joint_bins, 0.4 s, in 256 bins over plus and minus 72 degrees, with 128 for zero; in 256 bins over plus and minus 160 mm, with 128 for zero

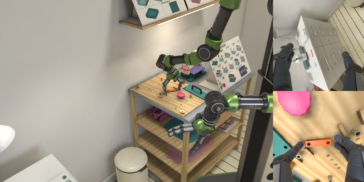R joints 46 9 61 -30 -98 -47, 296 -521 25, 0 0 -100, 100 8 0, 84, tips 0 -51 146, 12 50 147, -12 50 146. L joints -5 -26 121 0 -85 0, 416 192 198, 76 -7 -65, -64 6 -76, 126, tips 0 75 145, 12 -74 147, -12 -74 147. Torso joints 838. Base. Camera 657 1027 996, -6 -85 -52, -99 10 -6

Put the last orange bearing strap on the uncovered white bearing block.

128 128 128 128 128 128 126 128 135 128 128 122 128 128 119 128 128 128 128 128 128 128 255 128 128 128 128 128 128 128 128 128 128 128 128 128
